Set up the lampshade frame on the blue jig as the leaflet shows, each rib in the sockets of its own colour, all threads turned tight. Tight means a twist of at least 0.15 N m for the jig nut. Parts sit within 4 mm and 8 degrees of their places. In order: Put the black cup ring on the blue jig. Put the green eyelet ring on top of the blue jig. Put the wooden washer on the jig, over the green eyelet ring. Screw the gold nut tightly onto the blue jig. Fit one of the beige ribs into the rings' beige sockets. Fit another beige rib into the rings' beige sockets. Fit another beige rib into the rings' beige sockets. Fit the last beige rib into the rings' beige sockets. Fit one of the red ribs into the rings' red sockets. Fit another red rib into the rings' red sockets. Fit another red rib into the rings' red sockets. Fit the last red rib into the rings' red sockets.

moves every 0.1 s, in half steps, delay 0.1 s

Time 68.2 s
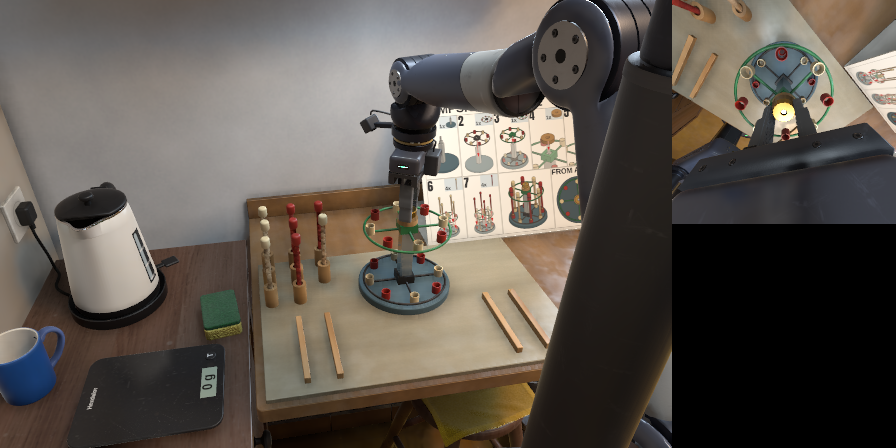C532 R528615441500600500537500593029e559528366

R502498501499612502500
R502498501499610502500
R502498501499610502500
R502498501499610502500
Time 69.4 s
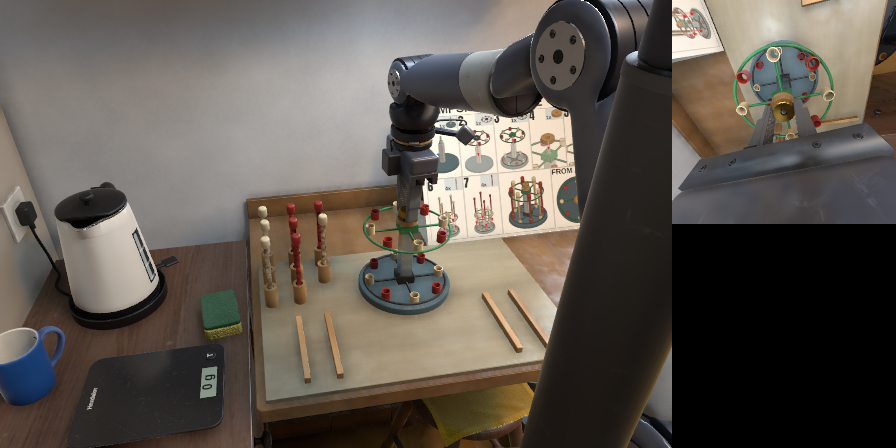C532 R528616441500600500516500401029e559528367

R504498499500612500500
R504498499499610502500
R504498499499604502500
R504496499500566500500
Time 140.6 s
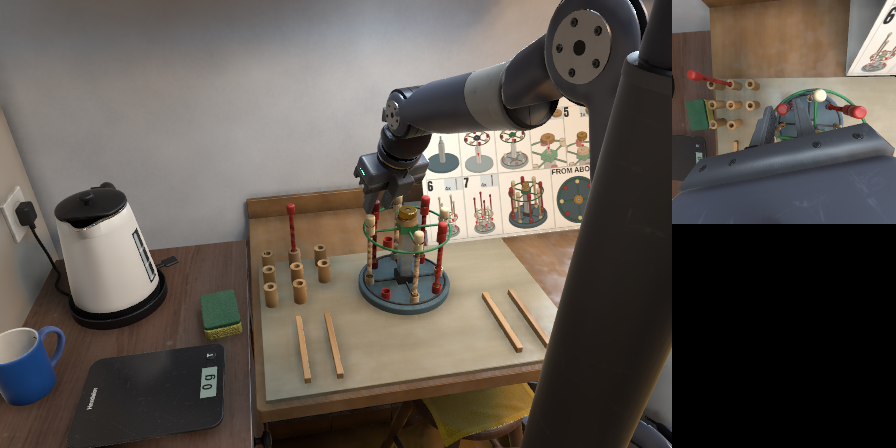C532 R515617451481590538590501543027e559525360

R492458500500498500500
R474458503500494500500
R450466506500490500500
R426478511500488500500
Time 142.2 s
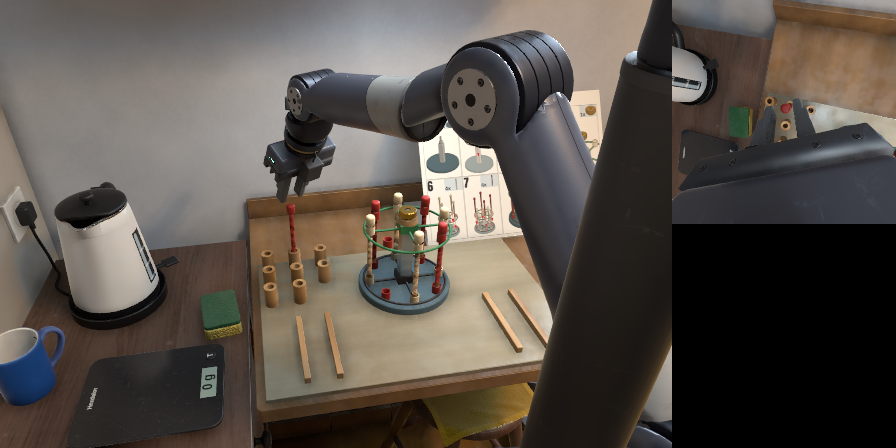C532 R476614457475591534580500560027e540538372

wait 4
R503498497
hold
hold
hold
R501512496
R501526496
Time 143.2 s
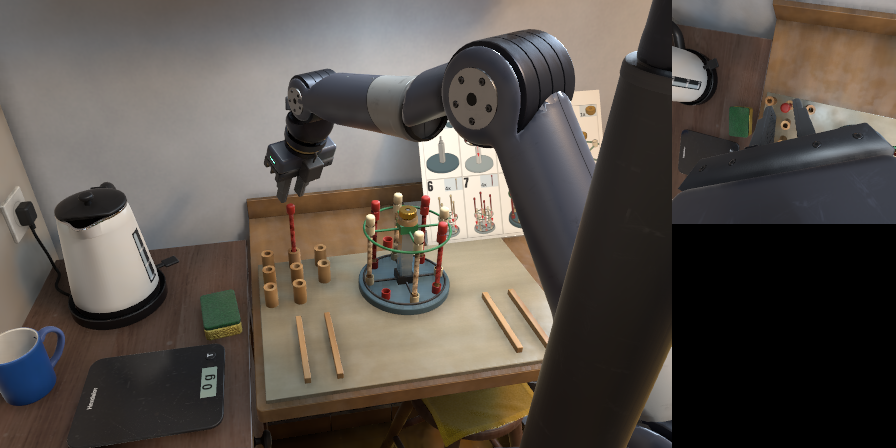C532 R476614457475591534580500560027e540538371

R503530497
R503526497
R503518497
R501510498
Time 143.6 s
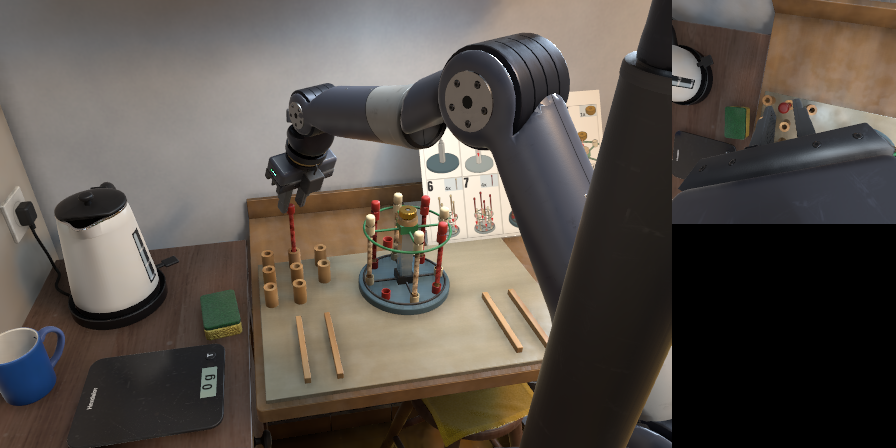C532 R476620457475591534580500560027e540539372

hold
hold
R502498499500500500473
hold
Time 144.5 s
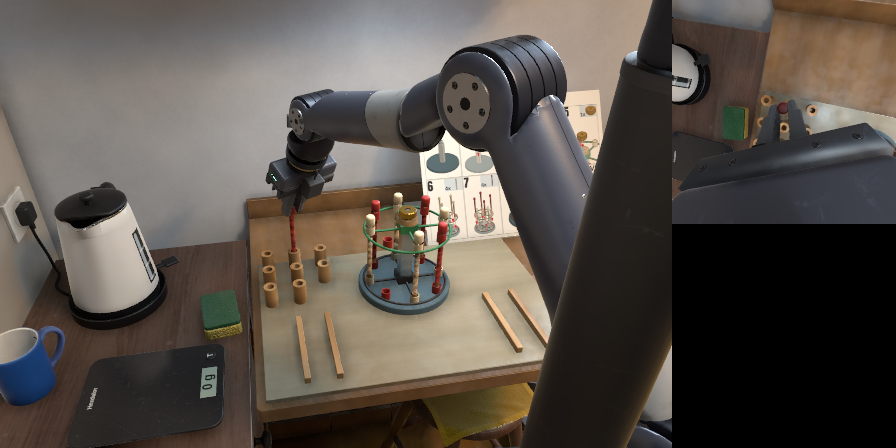C532 R476622457475591534580500560014e539539373

R503452497
R506428495
R511414493
R527410481500504500500
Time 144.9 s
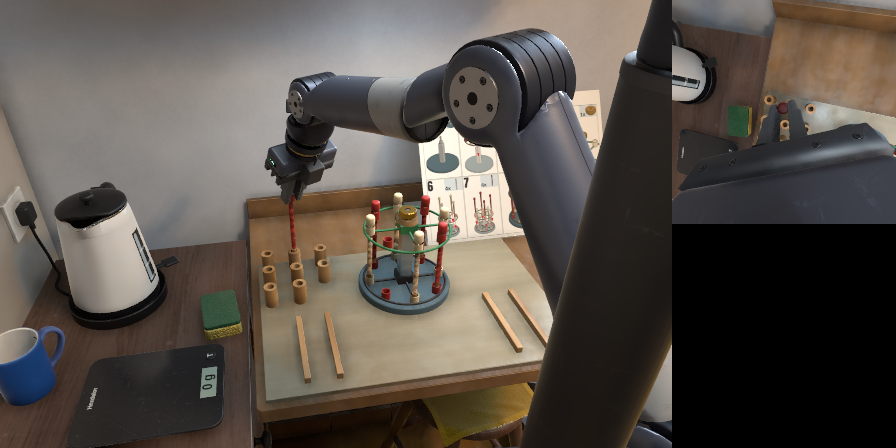C532 R476613456475591534580500560014e541537371

R548412466500506500500
R563422457500506500500
R571434453500506500500
R574442449500506500500
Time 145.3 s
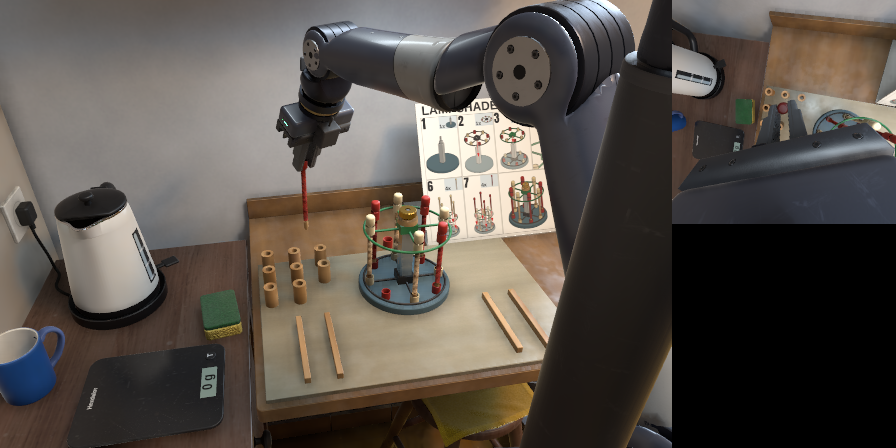C532 R483596452476591535582500557014e549528362

R576446448500506500500
R579450445498506499500
R580454443498506499500
R579466445498506499500
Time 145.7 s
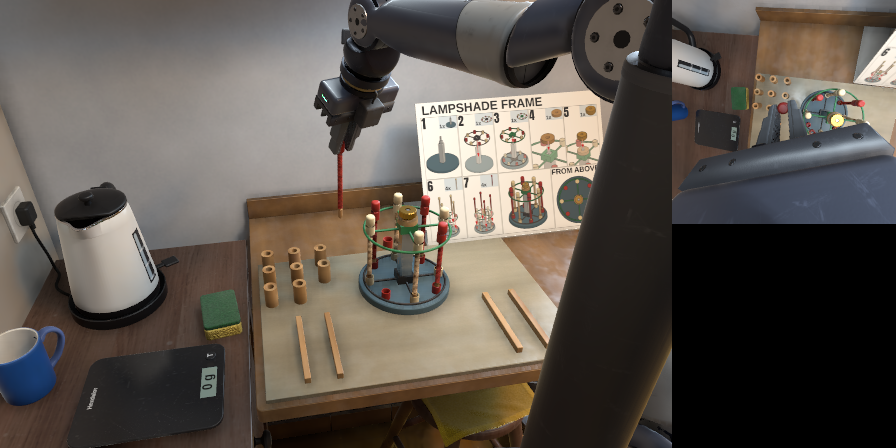C532 R499584441477590536584500554014e561519347

R576480450501506498500
R560502462501506498500
R537520476
R518524489498502499500
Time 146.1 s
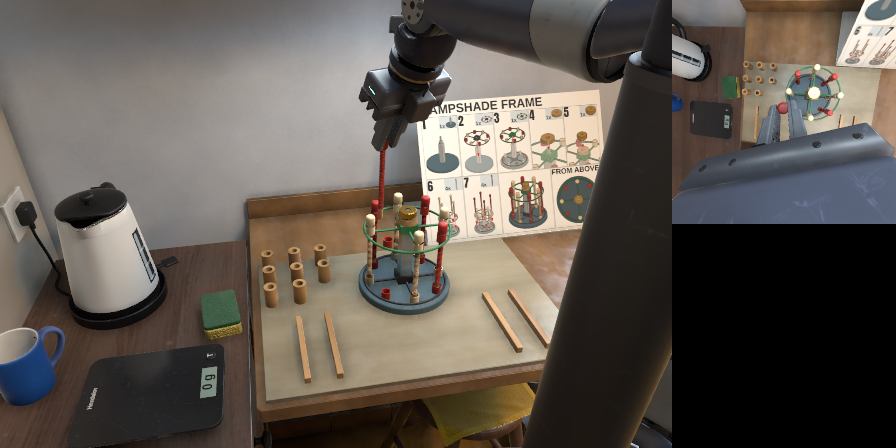C532 R517578429479590537587500549014e570516333

R506516495
R502508501500502500500
hold
hold
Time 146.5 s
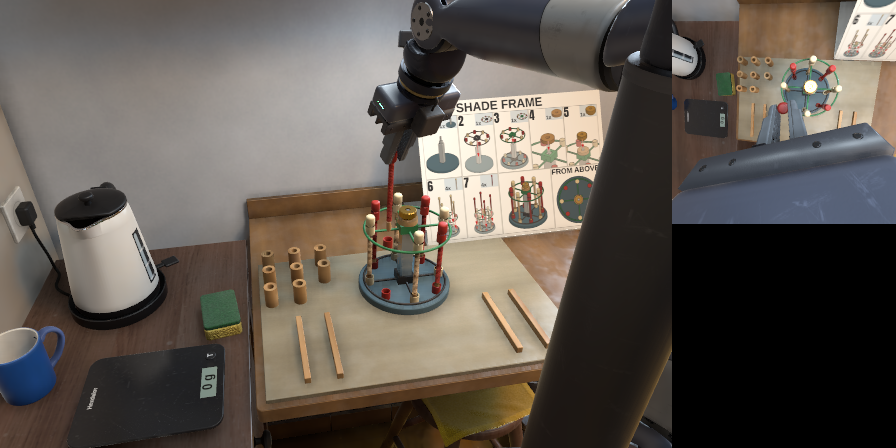C532 R519582428480591537588500548014e571516332

R501498498
hold
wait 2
R501512498
R501526498
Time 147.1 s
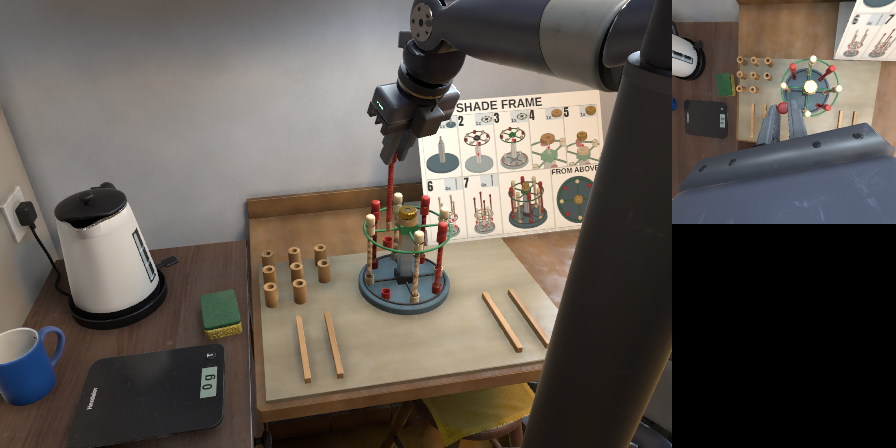C532 R519582428480591537588500548014e571516332

R500532500
R500536500
R502548499
R502564499
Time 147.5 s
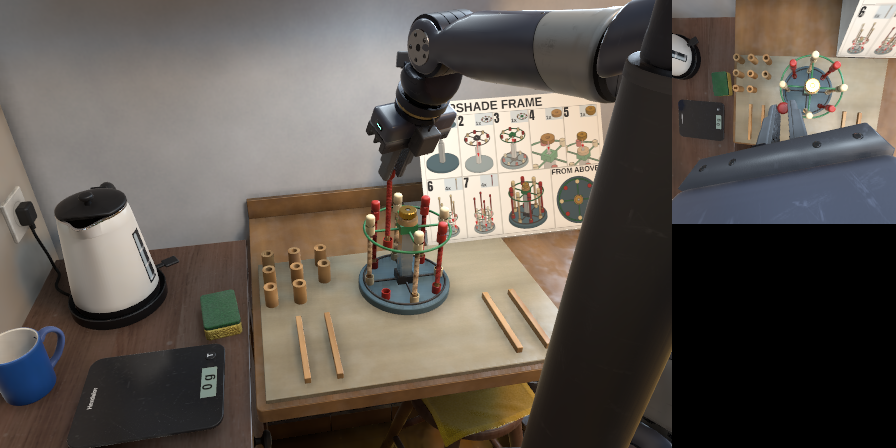C532 R518589428480591537588500548014e570516333

R502576499
R502584499
R502574499
R502554499
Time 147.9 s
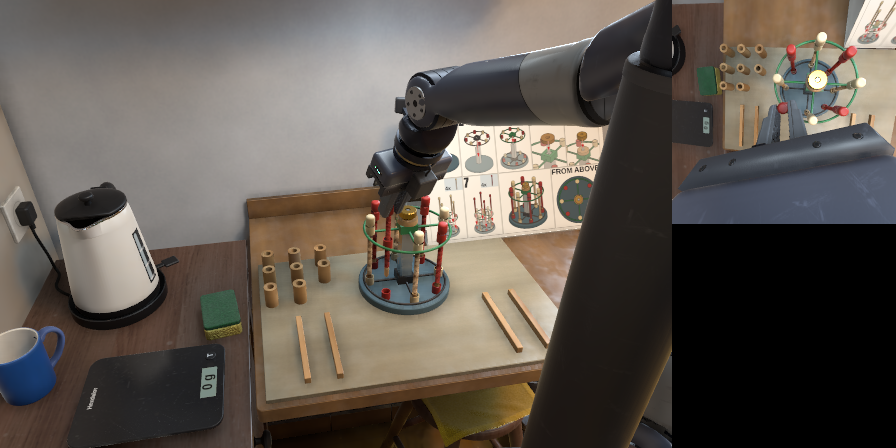C532 R519607428480591537588500548014e568517338

R501538498
R501530498
R502520501
R502514499
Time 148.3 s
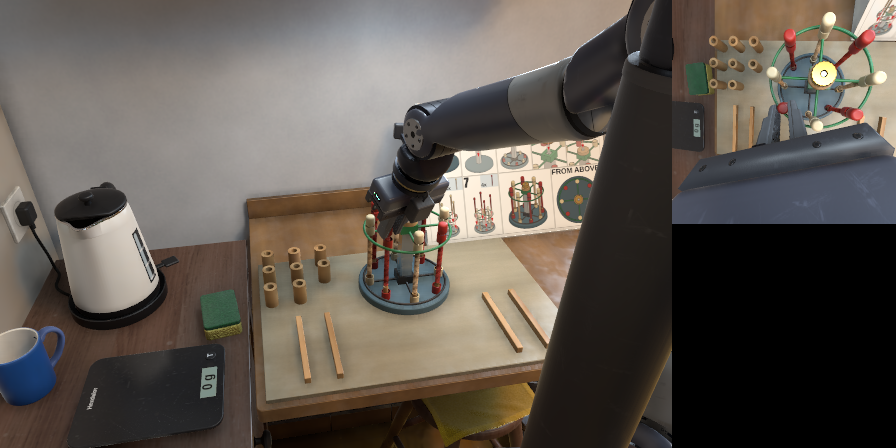C532 R519616428480591537588500548014e566518342

R502506499
hold
hold
R502500499500500500513
hold
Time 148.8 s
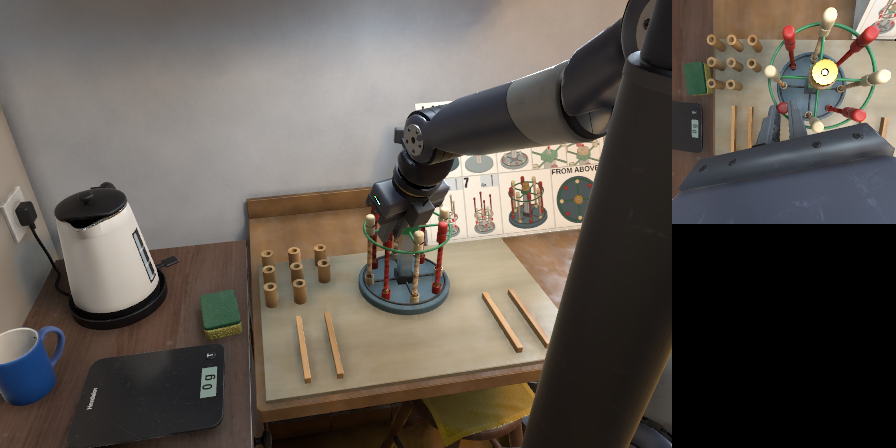C532 R519617428480591537588500548014e566518343

hold
R500498500
R500486500
R502468499
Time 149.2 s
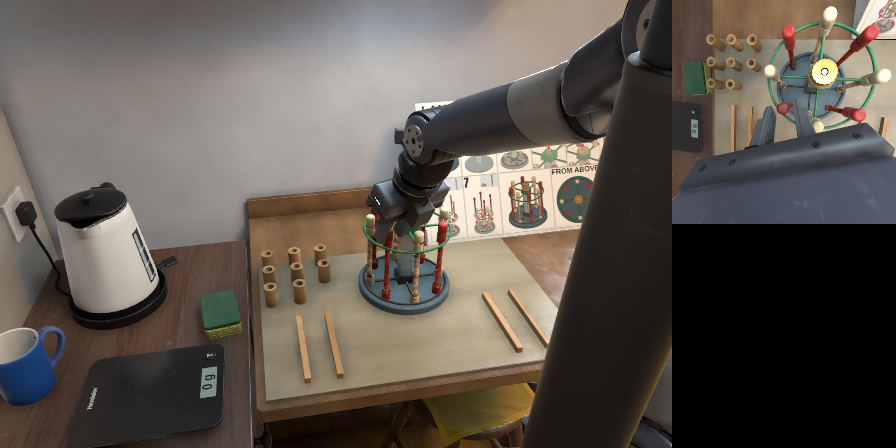C532 R519617427480591537588500548027e565518343

R515450505500502500540
R537440517500504500540
R558440528500506500534
R578446538500508500500
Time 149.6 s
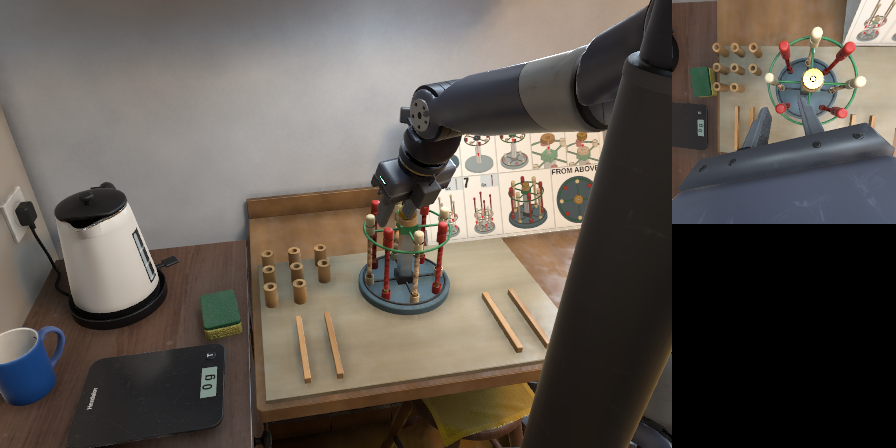C532 R522608429480591537588500547045e568517339

R585456543500508500500
R589462546500508500500
R578470538500508500500
R562480531500506500500
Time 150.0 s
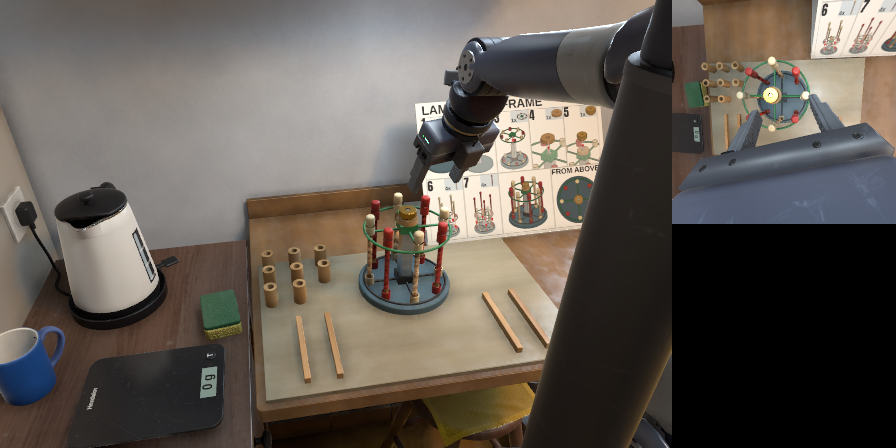C532 R537598437482591538591500542070e572516338

R544492522502504499500
R524502511501504498500
R510504503
hold
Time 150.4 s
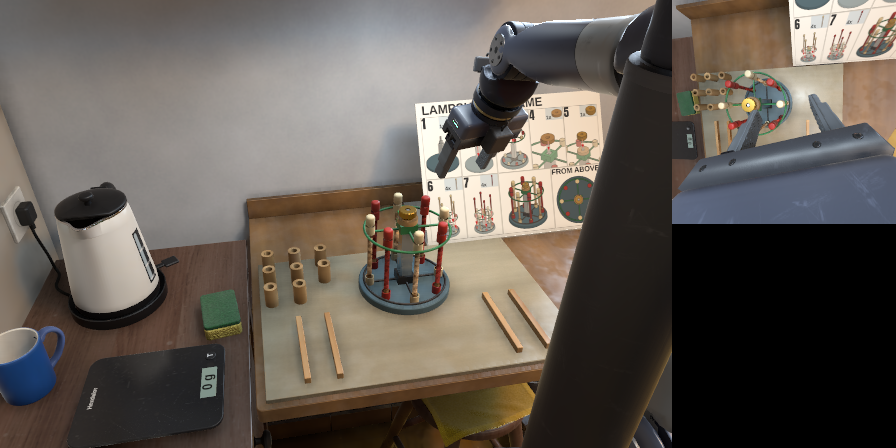C532 R549595444483591539592500539070e573517341

hold
hold
hold
hold
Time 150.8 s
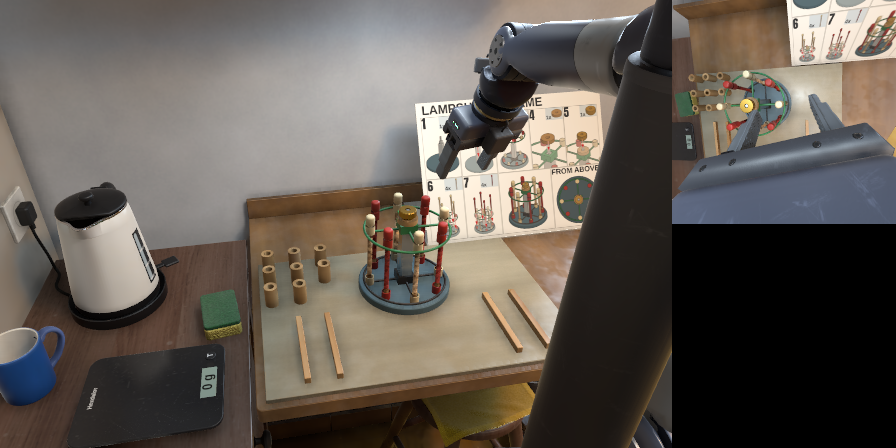C532 R550596444484591539593500538070e573517341

hold
hold
hold
hold
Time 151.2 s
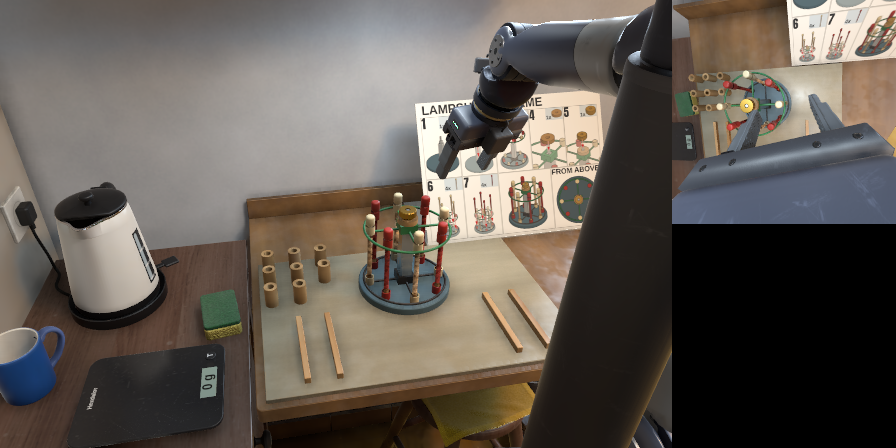C532 R550596444484591539593500538070e573517341

done
